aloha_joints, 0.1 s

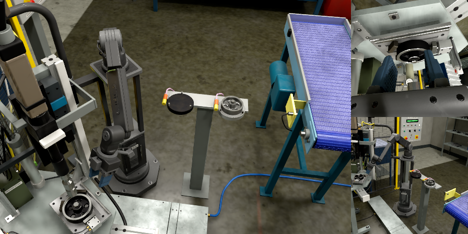R joints 25 53 80 -40 37 87, 492 -348 130, 7 -46 -88, 99 15 0, 47. Camera 1111 -502 1056, -54 43 -72, 60 80 2
[0.435, 0.929, 1.402, -0.699, 0.651, 1.520, 0.50]

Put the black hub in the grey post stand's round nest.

[0.447, 0.947, 1.428, -0.890, 0.617, 1.682, 0.50]
